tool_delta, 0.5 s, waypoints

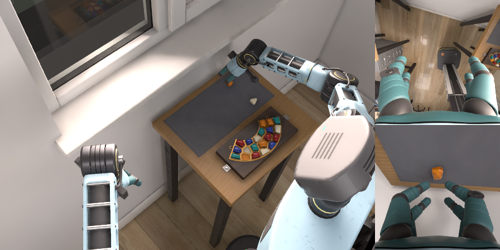R 178 1313 966, -31 91 27, -66 -1 -75, 27, tips 19 -22 131, 19 21 131, -19 22 131, -19 -22 131. L -157 977 342, 0 100 0, 58 0 81, 112, tips 19 66 131, 19 -66 131, -19 -66 131, -19 66 131. Base. Camera 1366, 2 87 49, 100 -2 0

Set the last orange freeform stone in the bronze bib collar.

R511500526501500500501t500499501i500500500m500500500r500500500 L500500500500500500500 B500500500
